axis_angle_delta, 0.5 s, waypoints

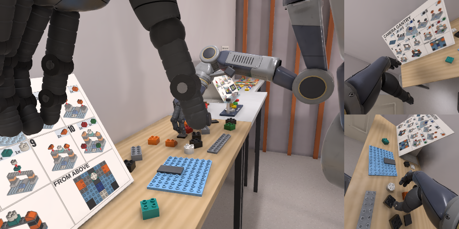R 367 -219 71, 0 0 -100, 67 74 0, 54, tips 15 13 124, 24 81 125, 6 83 125, -10 40 66, -22 39 59. L 349 310 260, 0 0 -100, -100 0 0, 96, tips 15 12 123, 21 -106 124, 4 -106 125, -13 -107 122, -28 -104 102. Base. Camera 276 452 296, 21 -94 -26, -98 -20 -5

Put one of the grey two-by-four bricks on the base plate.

right position: -3.3 -15.0 -0.9; rotation: 0.00 0.00 -1.00 31.5; gripper: 5.4; thumb: 0.0 -0.1 0.0; index: 0.0 0.0 0.0; middle: 0.0 -0.1 0.0; ring: 0.0 0.0 0.1; little: 0.0 0.0 0.0
left position: 0.0 0.0 0.0; rotation: 0.38 -0.92 0.11 0.1
base: 0.0 0.0 0.0
